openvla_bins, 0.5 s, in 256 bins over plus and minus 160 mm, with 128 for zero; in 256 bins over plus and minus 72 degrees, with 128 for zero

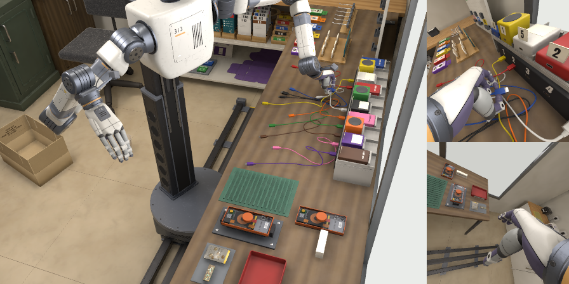R -286 9 1323, 6 75 66, 67 46 -58, 96, tips 15 -12 123, 21 106 124, 4 106 125, -13 107 122, -28 104 102. L 536 -233 2018, 35 79 50, -52 61 -60, 5, tips 17 -33 107, 19 -59 109, 7 -45 63, -10 -43 57, -22 -42 51. Base. Camera 1237, -6 -75 -66

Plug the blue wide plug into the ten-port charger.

128 128 128 128 128 128 255 128 128 128 128 128 128 128 128 128 128 128 128 128 128 128 145 140 127 126 113 114 0 127 131 129 127 126 129 128 128 128 128 128 128 128 128 128 128 128 128
